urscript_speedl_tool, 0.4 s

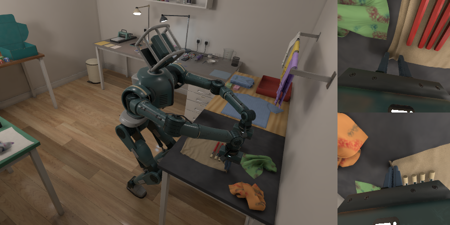R 363 810 695, 5 100 0, -86 4 51, 2. L 479 807 883, 0 100 0, -86 0 51, 26. Base. Camera 1592, 4 57 82, 100 -6 0

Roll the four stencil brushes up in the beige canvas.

speedl(in_tool([0.000, 0.000, 0.000, 0.00, 0.00, 0.00]), a=5) # right
rq_move(255) # right
speedl(in_tool([-0.001, -0.003, 0.019, 0.00, 0.00, 0.00]), a=5) # left
rq_move(196) # left
set_base([0.000, 0.000, 0.000])
